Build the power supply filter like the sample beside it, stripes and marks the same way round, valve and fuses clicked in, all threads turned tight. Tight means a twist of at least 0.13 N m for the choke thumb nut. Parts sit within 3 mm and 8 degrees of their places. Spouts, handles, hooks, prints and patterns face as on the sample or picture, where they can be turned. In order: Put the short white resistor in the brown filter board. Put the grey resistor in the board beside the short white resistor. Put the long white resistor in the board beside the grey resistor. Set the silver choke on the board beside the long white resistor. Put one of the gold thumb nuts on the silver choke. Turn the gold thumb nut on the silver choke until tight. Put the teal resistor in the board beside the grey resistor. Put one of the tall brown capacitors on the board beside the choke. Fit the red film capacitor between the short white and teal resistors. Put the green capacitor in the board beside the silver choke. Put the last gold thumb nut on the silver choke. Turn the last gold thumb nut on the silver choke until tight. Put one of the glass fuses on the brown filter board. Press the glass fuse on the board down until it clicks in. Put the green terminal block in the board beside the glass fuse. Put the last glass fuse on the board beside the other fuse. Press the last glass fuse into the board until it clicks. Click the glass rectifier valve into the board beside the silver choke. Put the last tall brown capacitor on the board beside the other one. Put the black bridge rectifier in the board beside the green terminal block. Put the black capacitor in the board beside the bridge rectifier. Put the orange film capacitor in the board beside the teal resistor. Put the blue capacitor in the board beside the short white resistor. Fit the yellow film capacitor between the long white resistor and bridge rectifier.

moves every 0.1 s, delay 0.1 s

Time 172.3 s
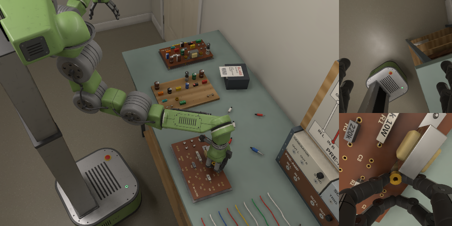C552 R551779393506600495562500578011t518487646i518514646m482505643r482495643e472713413 L410742607500600500600500498126t518574647i518426647m482426647r482574647e385700536

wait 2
R498499499500510500500
R497499498500520500500
R496499498500525500500
R496499498500524500500
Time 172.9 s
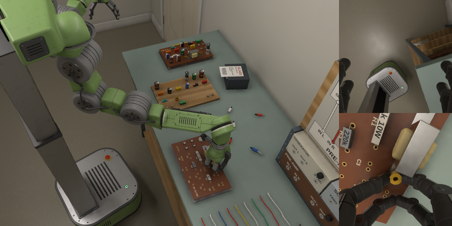C552 R550779392505600494575500567011t518487646i518514646m482505643r482495643e472713413 L410742607500600500600500498126t518574647i518426647m482426647r482574647e385700536

R497499498500516500500
hold
hold
hold
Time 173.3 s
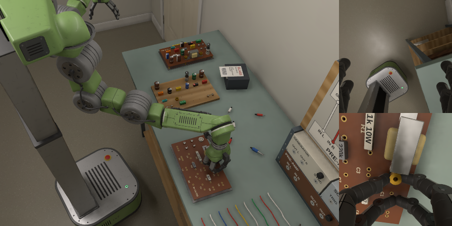C552 R549779392504600493585500552011t518487646i518514646m482505643r482495643e472712413 L410742607500600500600500498126t518574647i518426647m482426647r482574647e385700536

hold
hold
R499499499
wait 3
R498499499500510500500
R497499498500517500500
R497499499500514500500
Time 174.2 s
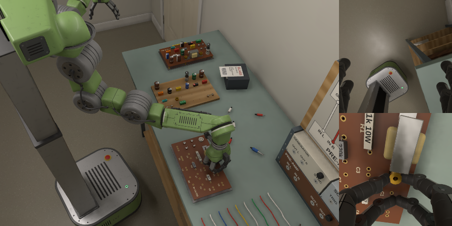C552 R549779392504600493587500549011t518487646i518514646m482505643r482495643e472711413 L410742607500600500600500498126t518574647i518426647m482426647r482574647e385700536

R497499501
hold
hold
R498499501
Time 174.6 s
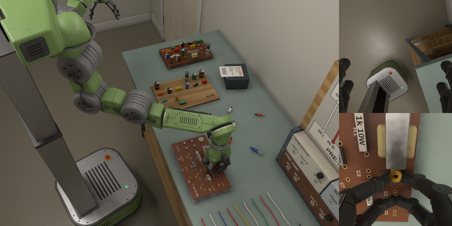C552 R549779391503600492593500537010t518488646i518513646m482505643r482495643e472711413 L410742606500600500600500498126t518574647i518426647m482426647r482574647e385700536

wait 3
Rt500512495i500482492m500488494r500512494
Rt500502499i500497499m500498499r500502499
Rt500499500i500501500m500501500r500499500
Rt500499500i500501500m500502500r500498500
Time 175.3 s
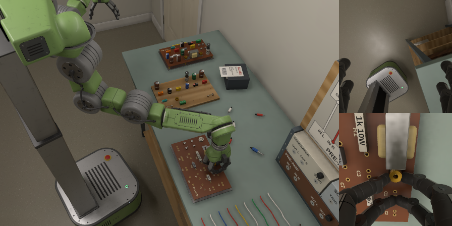C552 R549779391503600492593500537012t518487646i518515646m482506643r482494643e472711413 L410742606500600500600500498126t518574647i518426647m482426647r482574647e385700536

R499499501t500499500i500501500m500502500r500498500
Rt500498500i500501500m500502500r500498500
Rt500496499i500503499m500503500r500497500
hold
Ri500502500m500504501r500495501
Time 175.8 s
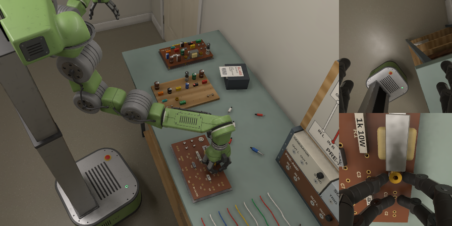C552 R549779391503600493593500538019t518483646i518518646m482510643r482491643e472711413 L410742607500600500600500498126t518574647i518426647m482426647r482574647e385700536

Rt500499501m500506502r500494502
R499499499m500507503r500493503
Rr500494502
Rm500504501
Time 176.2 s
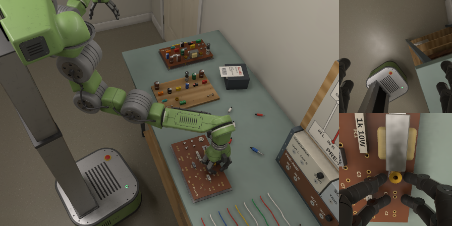C552 R549779391503600492593500538023t518481647i518519646m482516646r482484646e472711413 L410742607500600500600500498126t518574647i518426647m482426647r482574647e385700536

hold
hold
R499484501e499490501
R499467501
R500451502
